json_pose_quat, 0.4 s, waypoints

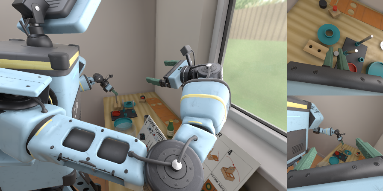R 416 -45 495, -44 89 -7, 81 43 40, 110. L 297 602 158, 63 13 -76, 20 -98 0, 12. Base. Camera 192 -586 641, 26 88 -40, 96 -29 -1
{"right": {"position": [0.416, -0.045, 0.495], "rotation": [0.492, -0.249, -0.688, -0.471], "gripper": 0.110}, "left": {"position": [0.297, 0.602, 0.158], "rotation": [0.032, -0.934, -0.095, -0.342], "gripper": 0.012}, "base": [0.000, 0.000, 0.000]}

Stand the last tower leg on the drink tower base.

{"left": {"position": [0.284, 0.464, 0.152], "rotation": [-0.035, -0.935, 0.090, -0.342], "gripper": 0.000}}
